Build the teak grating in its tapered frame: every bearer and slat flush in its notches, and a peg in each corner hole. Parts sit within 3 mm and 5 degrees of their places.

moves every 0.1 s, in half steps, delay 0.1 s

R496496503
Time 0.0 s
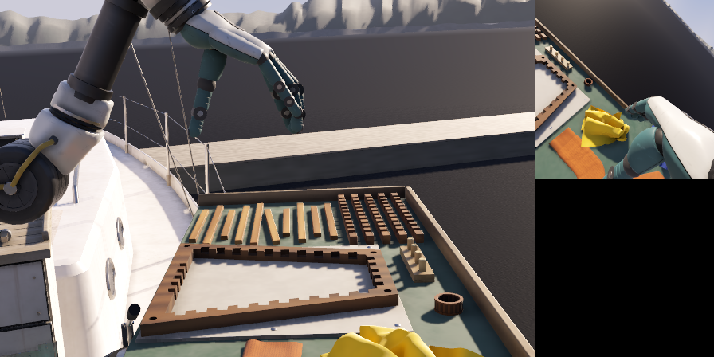C512 R491529454500600500599500514096t515488623i521606624m504606625r487607622l472604602e421543458

Rm500498500
Ri498500500m500481499r500489501l500498501
Ri496500500m500456485r500458494l502476507
Ri495500500m502444462r502436467l506446496
Ri496500500m502457456r503447447l507438468
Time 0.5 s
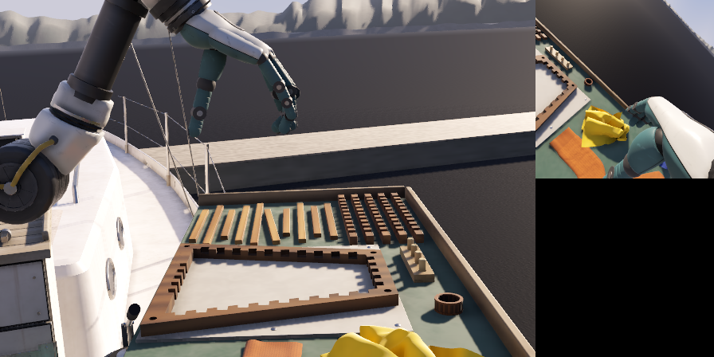C512 R491529454500600500599500514081t515488623i518606624m504563611r488565615l474579609e421543458

Rm502480467r502475452l504460454
hold
Rm500498493r500500493l501500485
Rt500501501i500498501m500500495r500500497l501500494
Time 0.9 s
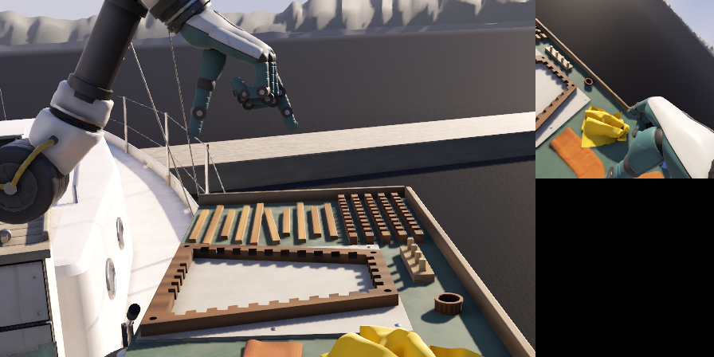C512 R491529454500600500599500514071t515488623i515605624m506543578r490540568l478539564e421543458

R505514497500506500500t500512501i500483501l501500496
R516540491500518500500i500484501
R529578482500532500500t500514501i500487500
R538608476500544498500i500489500
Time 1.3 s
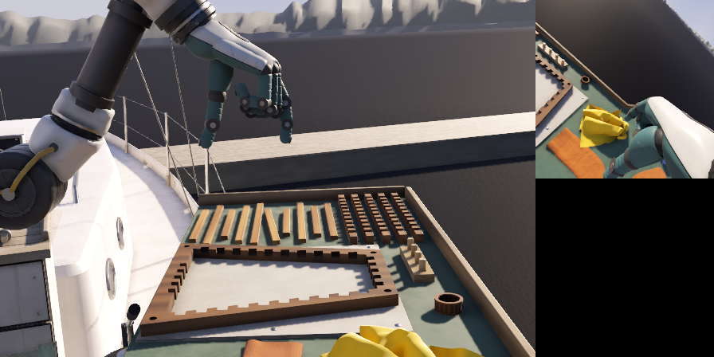C512 R494536452500600501600500503051t515500626i515589625m506544574r490540566l479539560e420547458

R542626473500550498500t500505498i500487500
R541630471498552498500t500509499i500487500
R537630472498554498500t500511500i500488500
R531630471498554498500t500512500i500488500
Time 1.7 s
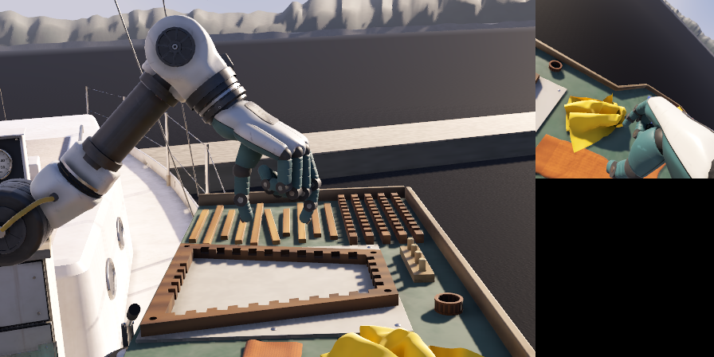C512 R502561446500600500595500470034t515510624i516575625m506543574r490540566l479539560e414558459

R527630472500554498500t500511500i500490500
R523628473500554498500t500510500i500495500
R518616478500548498500t500510500i500497500
R513594483498538498500i499499500
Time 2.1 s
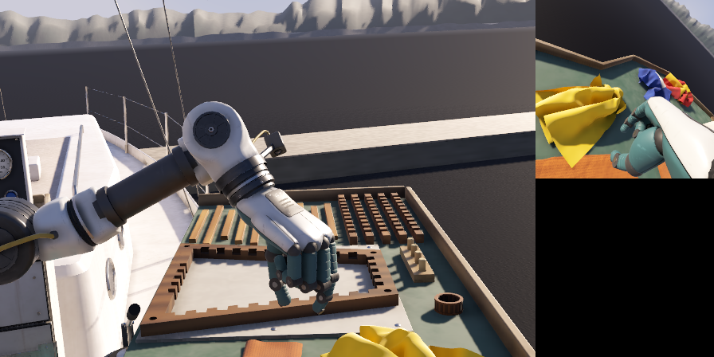C512 R508586441500600500579500439017t515522624i516566626m506543574r490540566l479539560e411563460

R506560491498526498500t500508498i501487497m500500499r500500499l500500499
R502526498t500504500i500499500m500500501r500500501l501500500
Rt500509498i501491497m500500499r500501500l500500499
Rt502520494i503484493m500500497r500501498l500500498
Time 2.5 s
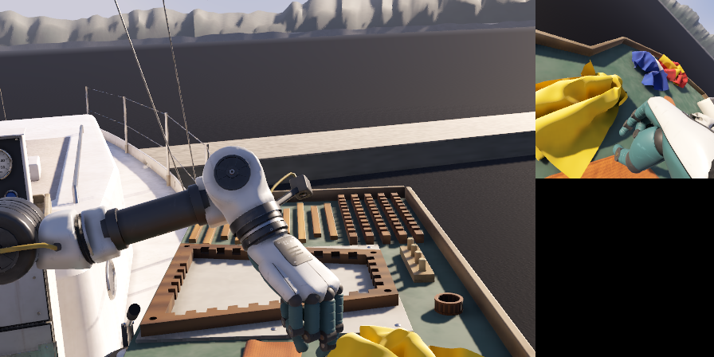C512 R509594439501600499572499430007t515530624i516560624m506543574r490540566l479539559e411562460

Rt500502500i500499500m501500500r500501500l500500499
Rt499494502i498510503m500500501r500500501l500500501
Rt499490503
R496494503
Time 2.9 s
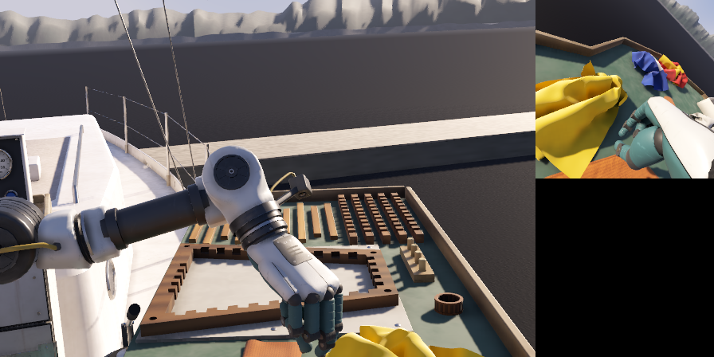C512 R509594439501600499572499430006t515531624i515562625m506544574r490541566l478539559e411562460

R495492503
hold
hold
hold
hold
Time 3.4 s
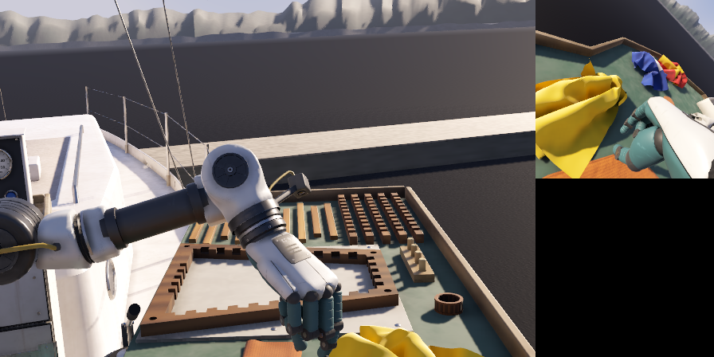C512 R508594439501600499572499430009t515529624i515563625m506544574r490541566l478539560e411563461

B503502505
B509505515
B516509527
B523513538
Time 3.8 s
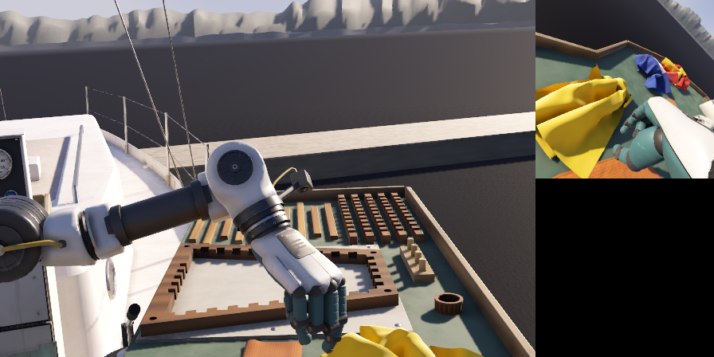C512 R513593448501600499574498433009t515529624i515564625m506544574r490541566l478539560e416562466

B529517548
B534521557
B538524566
B541527573
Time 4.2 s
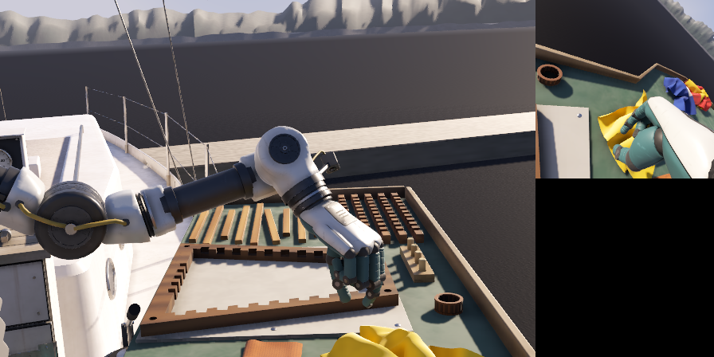C512 R531594488501600499584499446009t515529624i515564625m506544574r490541566l478539560e432562490

B543528576
B546530579
B546530580
B545529579
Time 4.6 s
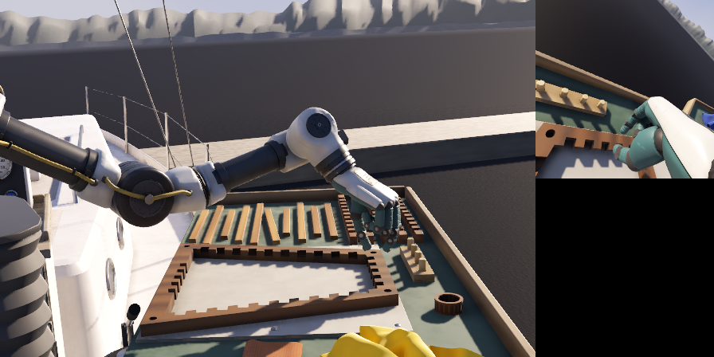C512 R544594548501600499594499466009t515529624i515564625m506544574r490541566l478539560e447562527

B543528576
B541526571
B537523564
B532520556
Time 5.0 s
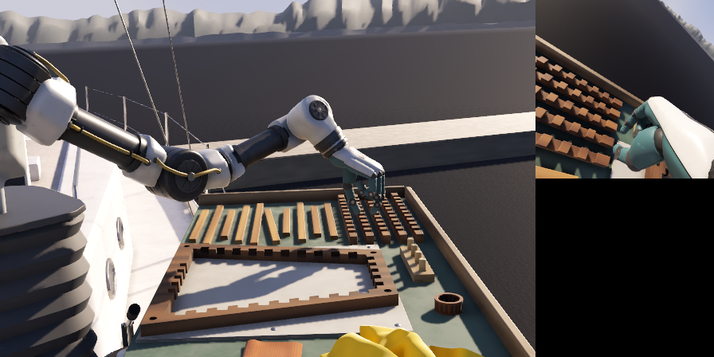C512 R544594605501600499599499486009t515529624i515564625m506544574r490541566l478539560e453563564

B527516546
B521513536
B515508525
B507504513
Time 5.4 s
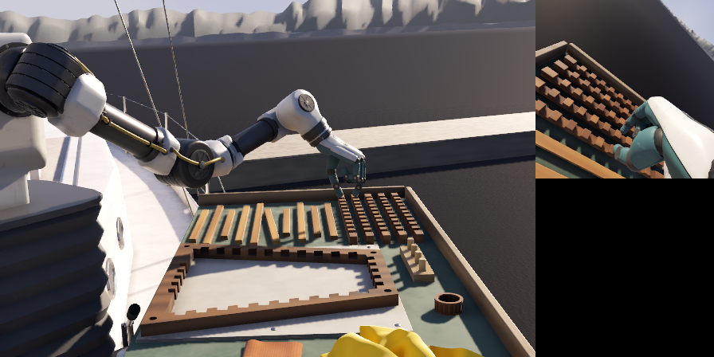C512 R539594634501600499600499497009t515529624i515564625m506544574r490541566l478539560e453563583

hold
hold
hold
hold
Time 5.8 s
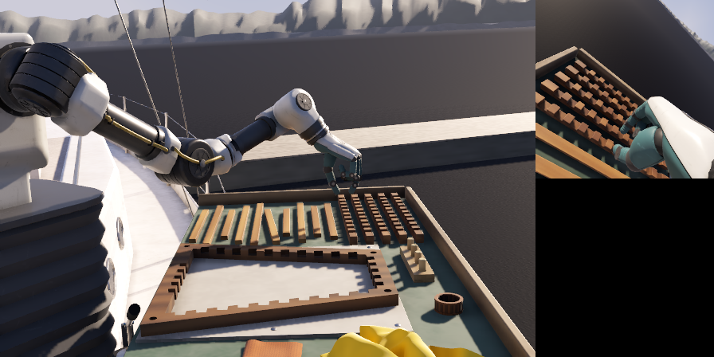C512 R539593635501600500600499498009t515529624i515564625m506544574r490541566l478539560e453563585

hold
hold
hold
hold
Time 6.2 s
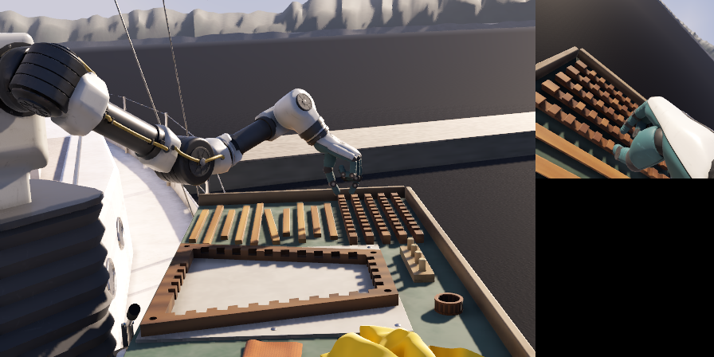C512 R539594636501600500600499498009t515529624i515564625m506544574r490541566l478539560e453563585

R497500496
R498524492
R500548488500502500500
R498560488
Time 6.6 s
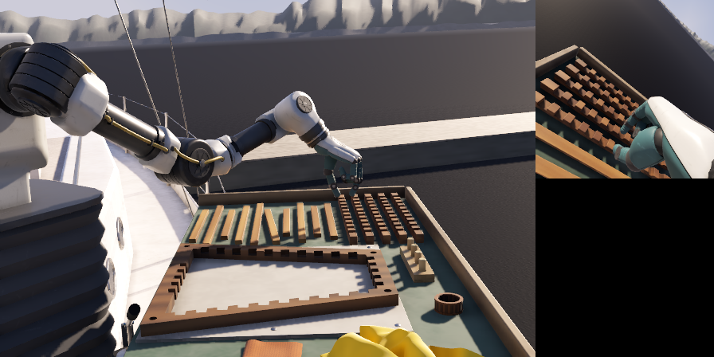C512 R539599634501600500600499498009t515529624i515564625m506544574r490541566l478539560e453564584

R499550494
R495536497
R494520499
R494506499
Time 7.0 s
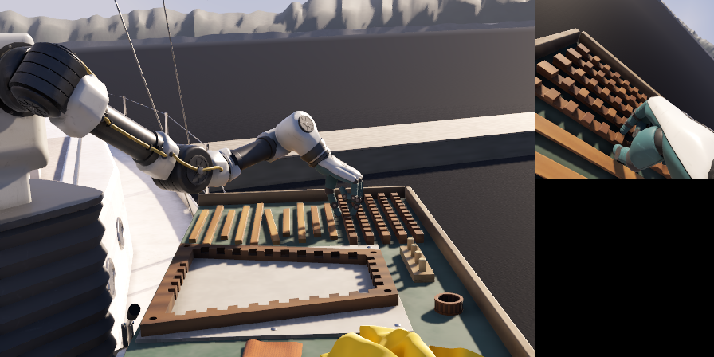C512 R539607634501600500600499497009t515529624i515564625m506544574r490541566l478539560e452566582

hold
hold
hold
Rt500505500i501495500
hold
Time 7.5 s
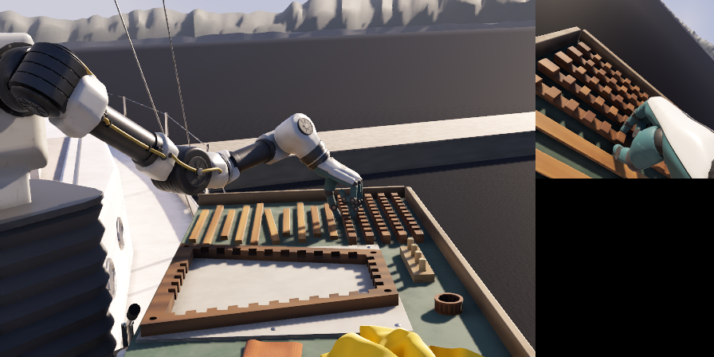C512 R539607634501600500600499497009t515530624i515563625m506544574r490541566l478539560e452567582

Rt500505500
Rt500501500i500499500
Rt500505498i500495498r500500499l501500499
Rt501509497i501491497m500500497r500500497l501500497
Rt501510497i502490497
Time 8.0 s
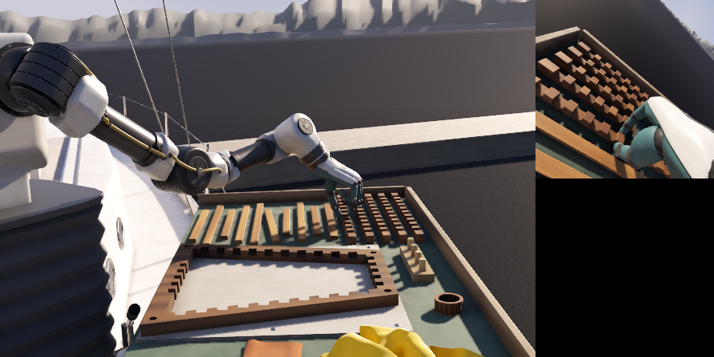C512 R539607634501600500600499497004t515533624i516560625m506544573r490541565l479539559e452567582

Rm500500497r500500497
Ri501491497m500500497r500500497l501500497
Rm500500497
Rm500500497r500500497
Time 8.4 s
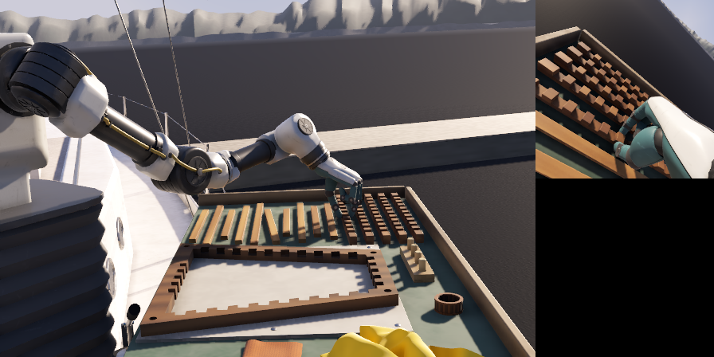C512 R539607634501600500600499497003t515533624i516559625m506544569r490540561l479539555e452567582

Rm500500497r500500497l500500498
hold
Rm500500497r500501497l500501498
hold
R496492501m500500497l500501499
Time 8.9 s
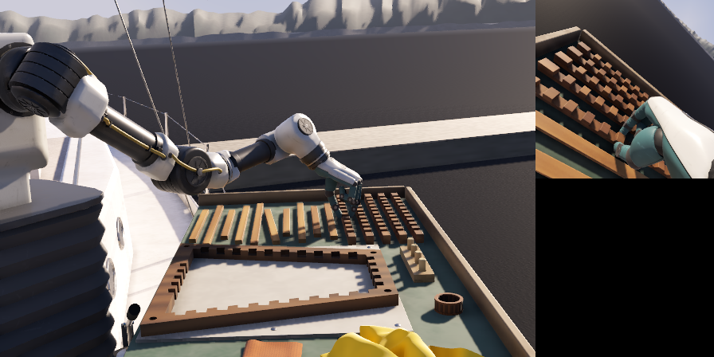C512 R539607634501600500600499497004t515533624i516559625m506544565r490541558l479540552e452567582

R496476501
R496454499500498500500m500501498r500501499l500501499
R496422491500492500500
R494404479500482502500
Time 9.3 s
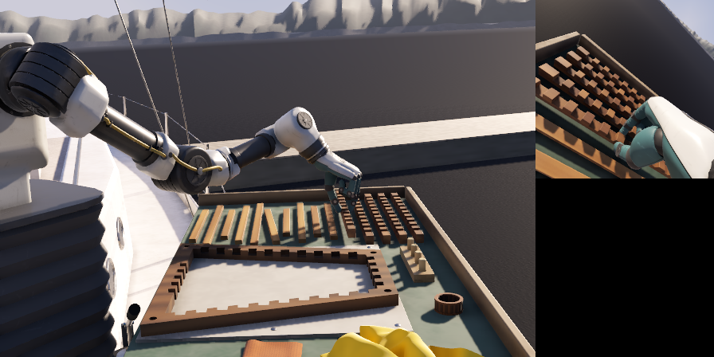C512 R539600633501600500600499499004t515533624i516559625m506545563r490542557l478541551e452566582

R489422457499464506500r499501499
R486458440498448509500
R482490428496438509500
R482494428496434509500
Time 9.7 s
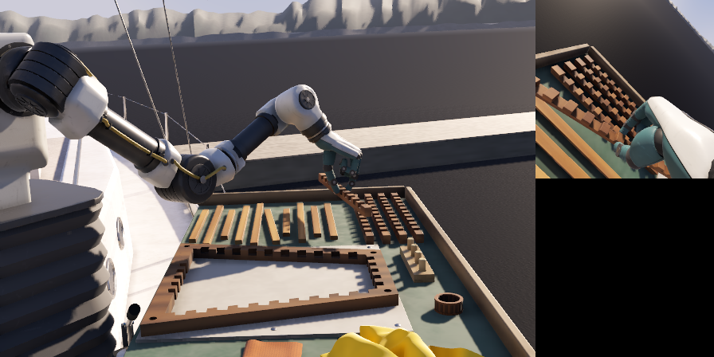C512 R536591623497600498596503528004t515533624i516559625m506545563r490543556l478541551e456572572

R482496428496434509500
R482496430494434509500
R482496430493436507500
R480496431493436507500
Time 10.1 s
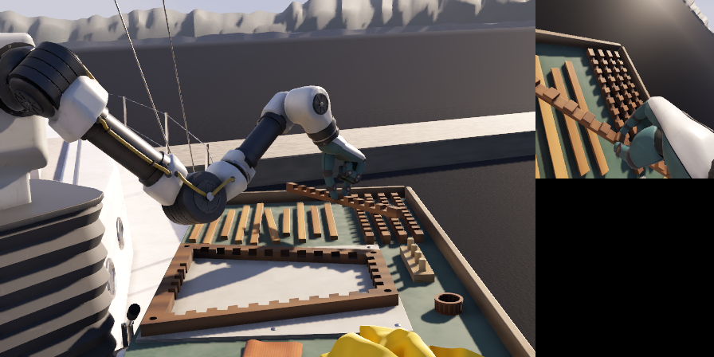C512 R533591610494600492574510566004t515533624i516559625m506545563r490543556l478541551e462576554

R482496428491436508500
R480496429491436506500
R482496430491436506500
R480496429491434504500
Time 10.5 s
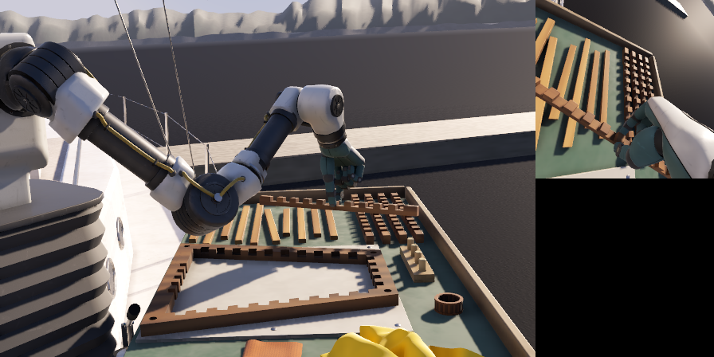C512 R530591596495599484540517590004t515533624i516559625m506545563r490543556l478541551e469574537

R480496429491436504500
R480498429490436502500
R480498431490436502500
R480496433490438500500
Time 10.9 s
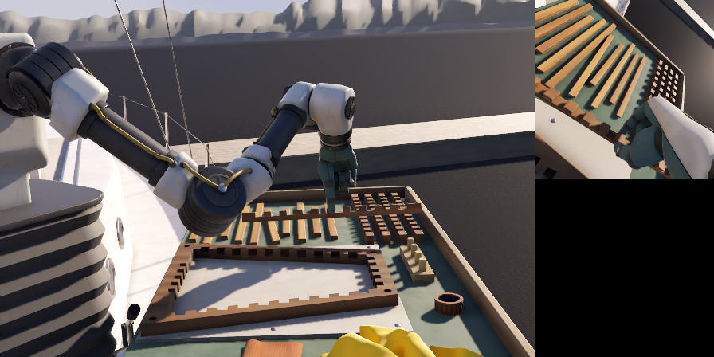C512 R526591582503597477498523597004t515533624i516559625m506545563r490543556l478541551e473568522

R482496440492446500500
R485496454494458499500
R491496473496476501500
hold
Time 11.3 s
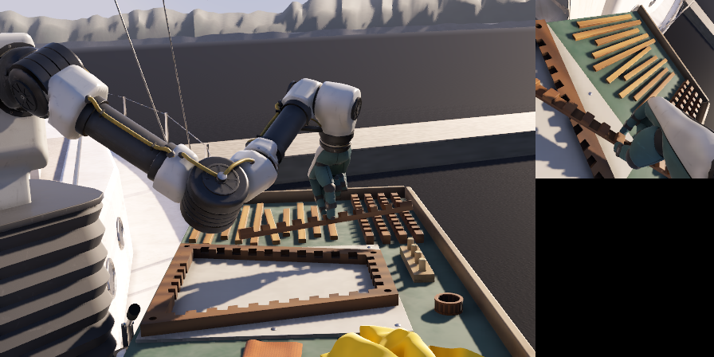C512 R524590573511596474470528591004t515533624i516559625m506545563r490543556l478541551e474563514

R498496498
hold
hold
B499501496
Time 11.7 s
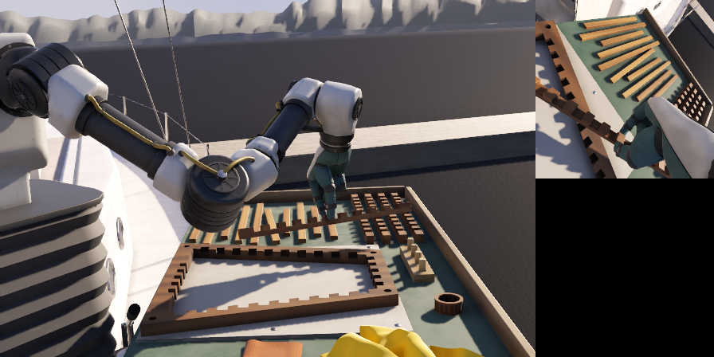C512 R524590572511596474469528591004t515533624i516559625m506545563r490543556l478541551e474563513

B495505484
B489511466
B484516450
B481520438
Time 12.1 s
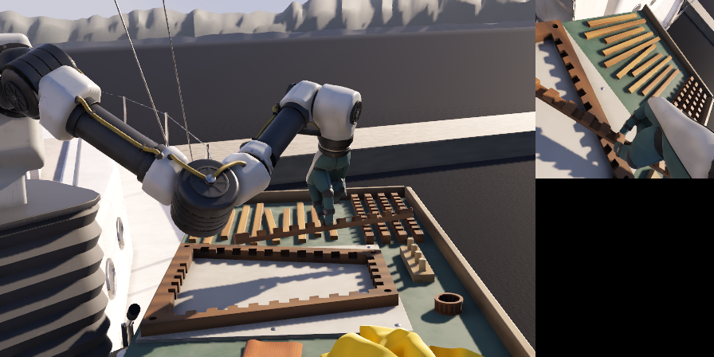C512 R520591559508596473478528593004t515533624i516559625m506545563r490543556l478541551e465563504

B479522432
B479522431
B481520436
B485517447
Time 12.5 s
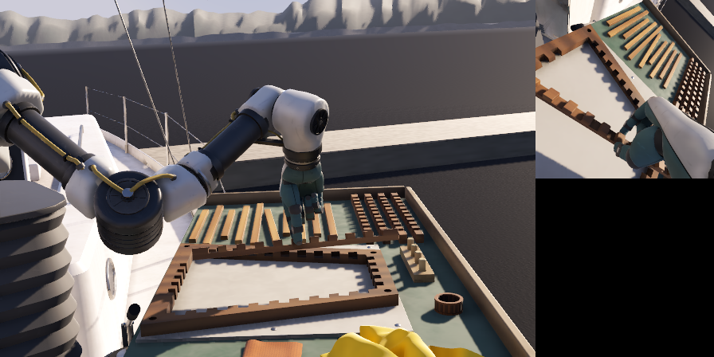C512 R504590529503596473496528596004t515533624i516559625m506545563r490543556l478541551e440563487

B488512460
B494506479
hold
hold
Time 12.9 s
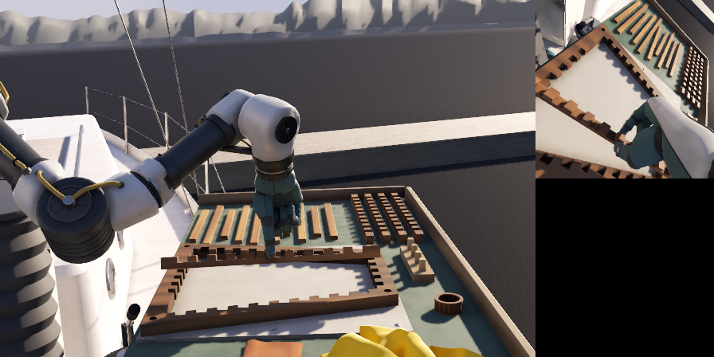C512 R497590519501596473503527596004t515533624i516559625m506545563r490543556l478541551e430563481

hold
hold
hold
hold
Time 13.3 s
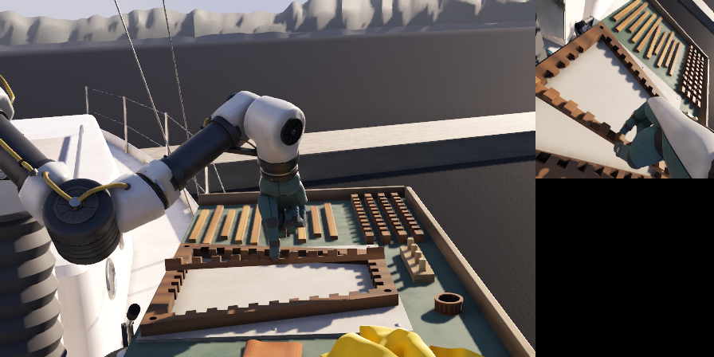C512 R498591519501596472503528596004t515533624i516559625m506545563r490543556l478541551e430563481

hold
hold
hold
R500512502502500500500
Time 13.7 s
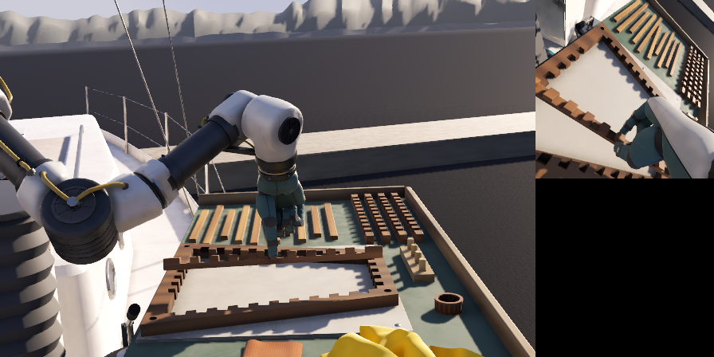C512 R498590519501596472503528596004t515533624i516559625m506545563r490543556l478541551e430563481

R501528504504500499500
R501540504
R501538504504500499500
R498530502
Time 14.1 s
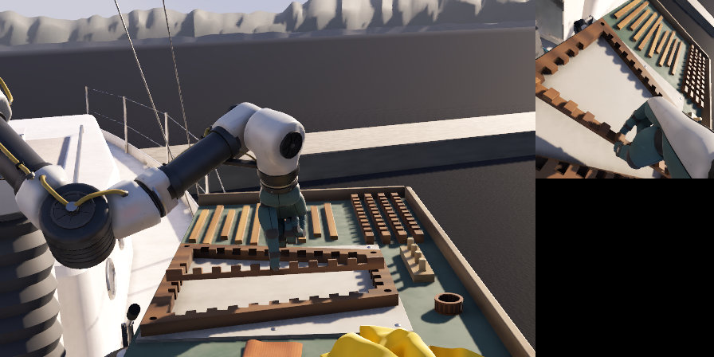C512 R498597520501597475503525597004t515533624i516559625m506545563r490543556l478541551e429566482

R498520500
R494508501
R492502502
R492502502498500502500
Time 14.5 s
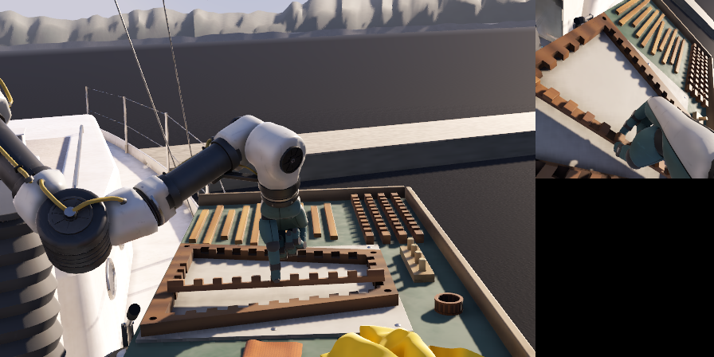C512 R498601520501597475503525597004t515533624i516559625m506545563r490543556l478541551e428567482

R496504501499500504500
R501502504
R501500506502500502500
R501500504508500500500
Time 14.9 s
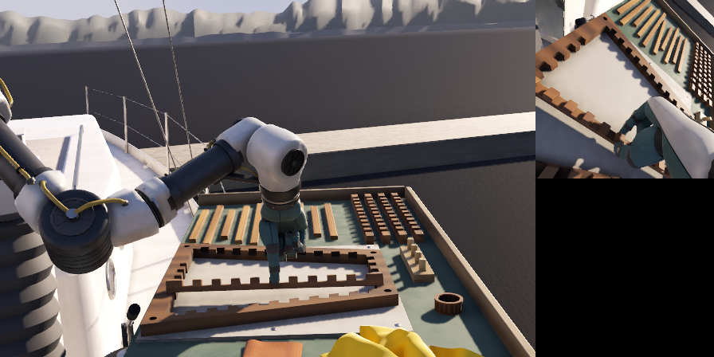C512 R498602520499597475503525597004t515533624i516559625m506545563r490543556l478541551e428568484

R498500500516502501500
R497498495526500499500
R496498491536500499500
R498500490536500499500
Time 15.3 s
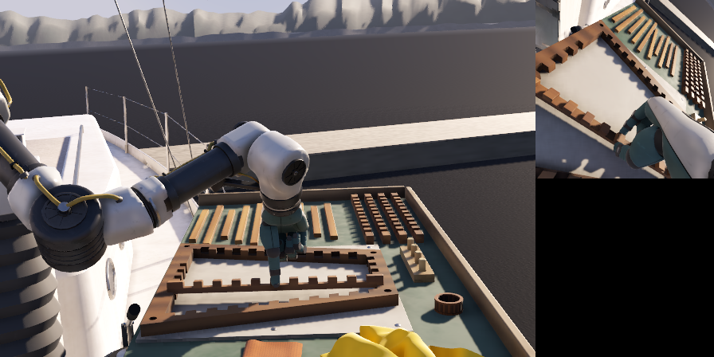C512 R498602520499600490503510599004t515533624i516559625m506545563r490543556l478541551e426563475

R498502492530502498500
R499506496
R498508500504500499500
R498510502
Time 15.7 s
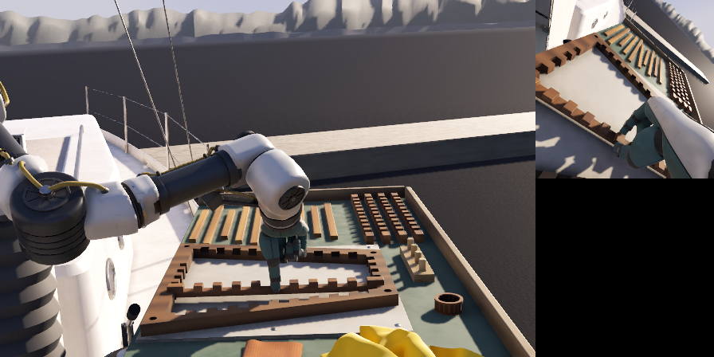C512 R498604519500600503503497600004t515533624i516559625m506545563r490543556l478541551e424559470

R498508502
R498506500
hold
hold
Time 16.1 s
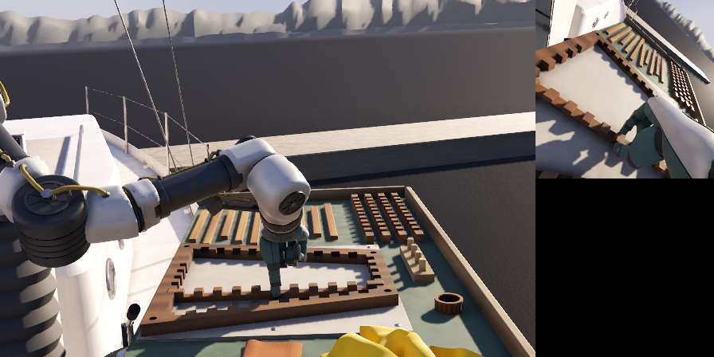C512 R498606519500600503503497600004t515533624i516559625m506545563r490543556l478541551e424560471

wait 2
Rt500505499i501496499
R498498502t501500500i500499500
Rt500498500i500502500
R498496500t500497500i499503500
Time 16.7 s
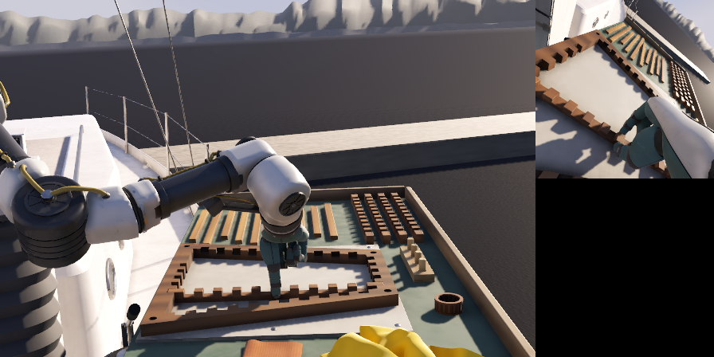C512 R498606519500600503503497600006t515531624i516560625m506545563r490543556l478541551e424560471

R498494500
R498490500i500501500
R496480503i500501500m500500502r500498502l500499502
R499464504498502500500i500501500m500500504r500499504l500498505
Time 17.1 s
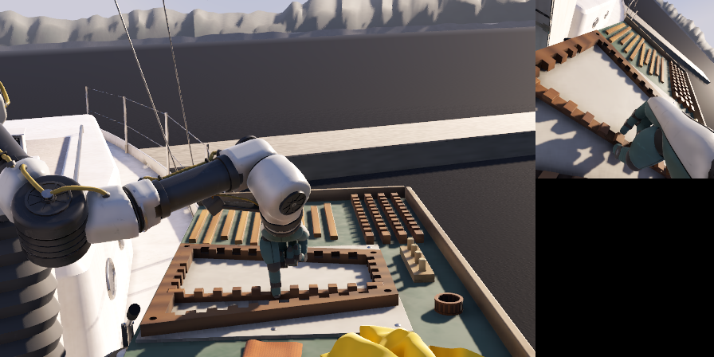C512 R498605519500600503503497600009t515530624i515563625m506545563r490542556l478541551e424559471

R511444516500512500500m500499504l500499504
R528434529500526500500i500501500m500499507r500499506
R550450545500542500500m500500505l501500502
R564476557500554500500m500501504r500499505
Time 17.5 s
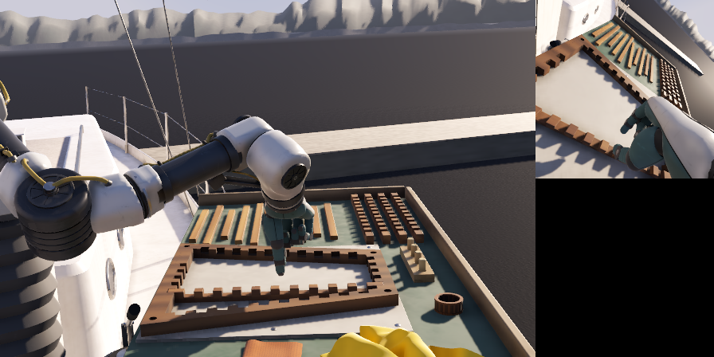C512 R503594524500600502518498598009t515530624i515564625m506544570r490540563l478540556e427559473

R571494561500562500500m500500502r500500502
R572498555500564498500m500500502r500500502l500500502
R571498549498564498500
R567498542498564498500m500500502l500500502
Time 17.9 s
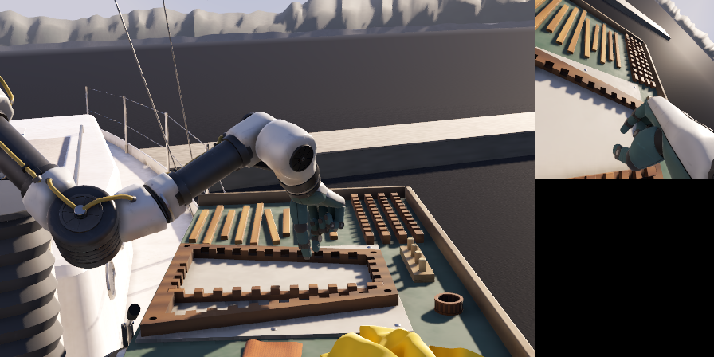C512 R517594534501600502556498583010t515530624i515564625m507544572r490540566l478540558e432569491

R563498538498564500500
R560498533500564498500
R556498527500564498500
R551498522498564498500
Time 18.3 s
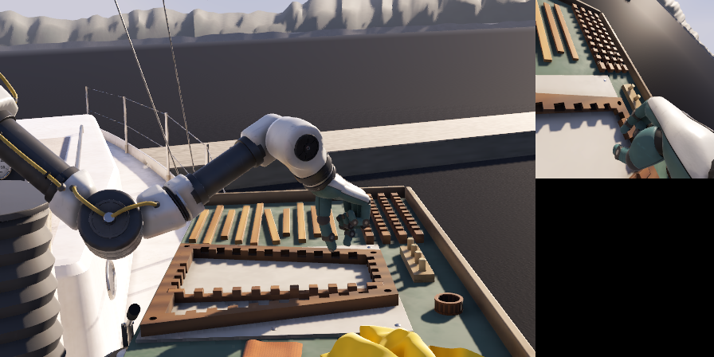C512 R530594540501600502585498553009t515530624i515564625m507544574r490540566l478540559e436572509

R547498519498564498500
R540498518498564498500
R534498516498564498500
R529498513498564500500
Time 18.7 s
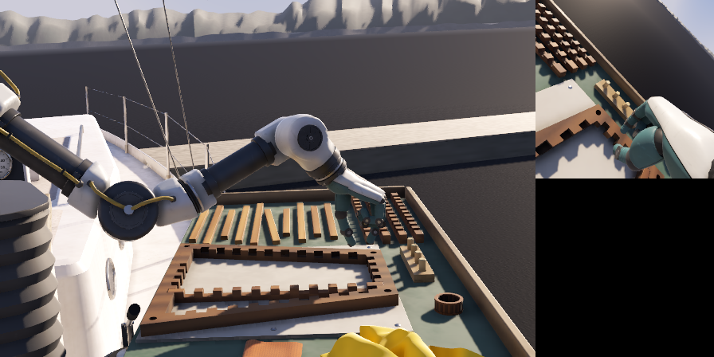C512 R538594544501600501599498513009t515530624i515564625m507544574r490540566l478540559e439570525

R523498512498564500500
R518498511498562500500
R510496510498552498500
R504496507498540498500
